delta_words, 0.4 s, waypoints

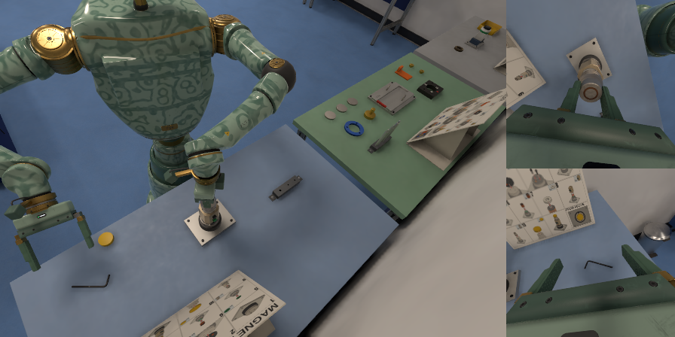R -400 697 188, 40 57 -72, -87 0 -49, 110. L -59 672 352, 0 100 0, 2 0 100, 36. Base. Camera 855, 9 82 56, 99 -10 0

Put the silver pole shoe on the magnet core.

R right 0 L down 12 tipaway 0 close 36
